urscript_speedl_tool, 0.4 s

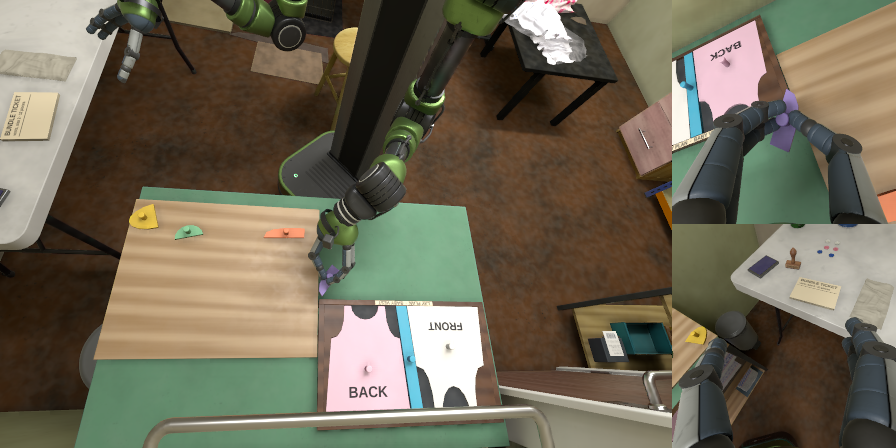R -418 554 609, -65 62 -44, -56 0 83, 126, tips 0 -75 146, 12 74 147, -12 74 147. L 89 680 156, -6 69 -72, -89 29 35, 4, tips 0 13 145, 12 -6 145, -12 -10 146. Base. Camera 766, 14 91 38, 99 -15 0

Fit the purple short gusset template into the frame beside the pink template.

speedl(in_tool([0.000, 0.000, 0.000, 0.00, 0.00, 0.00]), a=5) # right
rq_move(0) # right
set_thumb([0.000, 0.000, 0.000]) # right
set_index([0.000, 0.000, 0.000]) # right
set_middle([0.000, 0.000, 0.000]) # right
speedl(in_tool([-0.009, -0.147, 0.053, 0.44, -0.19, -0.52]), a=5) # left
rq_move(255) # left
set_thumb([0.000, 0.000, 0.000]) # left
set_index([0.000, 0.000, 0.000]) # left
set_middle([0.000, 0.000, 0.000]) # left
set_base([0.000, 0.000, 0.000])
